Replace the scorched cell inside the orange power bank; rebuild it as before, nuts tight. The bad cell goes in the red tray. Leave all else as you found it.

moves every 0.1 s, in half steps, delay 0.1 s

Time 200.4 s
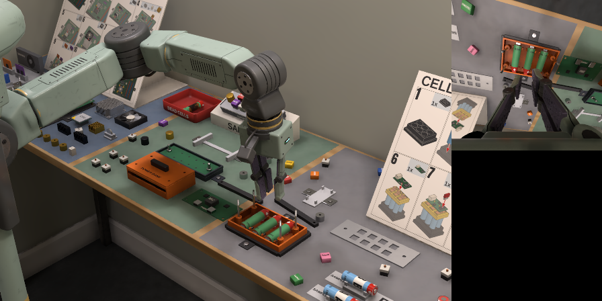C529 R516691554504600509407500537020e447642609

R561524557491396501500
R537546536492400499500
R520554519493406497500
R510542508491420494500
R504524506493444495500
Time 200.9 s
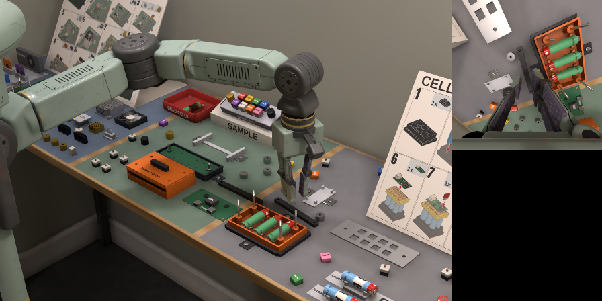C529 R525701563499600501413500450020e449648608

R501510503497476497500
R500502500
hold
hold
R500508500
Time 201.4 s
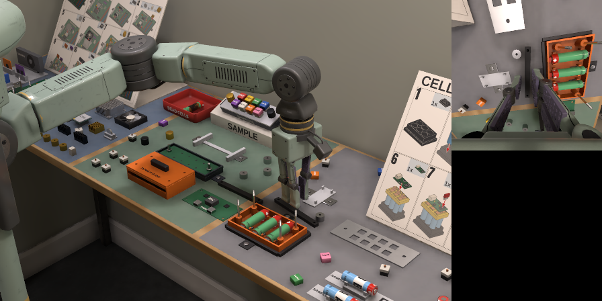C529 R526702563500600500419500441020e448649609

R500518500
R500526500
R500528500
R500524500
R500516500
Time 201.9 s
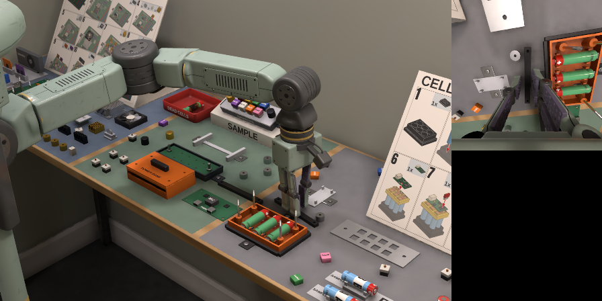C529 R526708563500600500419500441020e448652610

R500508500
hold
R500500500500500500480
hold
hold
